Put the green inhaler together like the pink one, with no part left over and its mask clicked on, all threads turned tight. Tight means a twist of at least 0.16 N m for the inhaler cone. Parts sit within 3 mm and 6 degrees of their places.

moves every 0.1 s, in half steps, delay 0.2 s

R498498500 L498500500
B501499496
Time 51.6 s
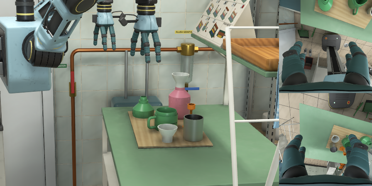C515 R503573630500600500461500592112t519434631i519566631m481566631r481434631e455520570 L462580726500600500539500408112t519566631i519434631m481434631r481566631e404539775

B502496485
R498500498 B505492470
B507488455
B509484443
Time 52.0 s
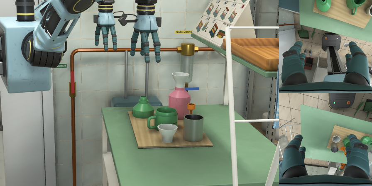C515 R503573627500600500464500593112t519434631i519566631m481566631r481434631e455520569 L464580724500600500537500407112t519566631i519434631m481434631r481566631e407539774

L501498494 B510481434
B511480428
B511479425
B511479426
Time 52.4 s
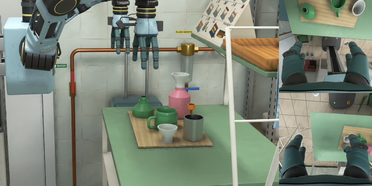C515 R503573602500600500481500598112t519434631i519566631m481566631r481434631e446520555 L481580704500600500520500402112t519566631i519434631m481434631r481566631e431539765

B510480430
B509483437
B508486447
B507489460
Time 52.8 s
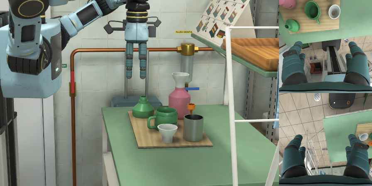C515 R495573572500600500502500600112t519434631i519566631m481566631r481434631e429520537 L496580676500600500499500400112t519566631i519434631m481434631r481566631e460539746

B504493474
B502497489
hold
hold
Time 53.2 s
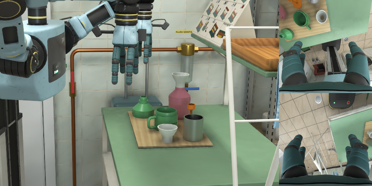C515 R490573557500600500512500599112t519434631i519566631m481566631r481434631e419520529 L501580661500600500488500401112t519566631i519434631m481434631r481566631e475539733

hold
hold
hold
L510512502500496500500t500488500i500512500m500512500r500488500
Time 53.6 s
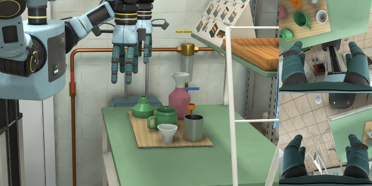C515 R490573558500600500512500599112t519434631i519566631m481566631r481434631e418520529 L501580662500600500488500401112t519566631i519434631m481434631r481566631e475539732

L526528508500490500500
L547548513500476500500t500489500i500511500m500511500r500489500
L563562516500464500500t500491499i500510499m500510499r500490499
L573572517500456498500t500489501i500517502m500517502r500483502
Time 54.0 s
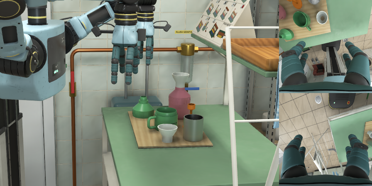C515 R489573558500600500512500599112t519434631i519566631m481566631r481434631e418520529 L504583662500600500492500400096t519556631i519443632m481443632r481557632e476540732

L577576516500452498500t500497500i500503500m500503500r500497500
L577576516500452498500t500489500i500516500m500516500r500484500
L575576517500452498500t500501500i500497499m500497499r500503499
L576578519500452498500
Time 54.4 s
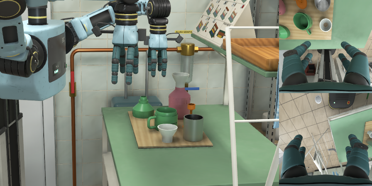C515 R490573558500600500512500599112t519434631i519566631m481566631r481434631e418520529 L516594664499600500516500401076t519547632i519454632m481454632r481546632e479544732

L578578518502450498500e523524476
L578580518502450498500t500503499
L577578516502450498500
L575580517500452498500
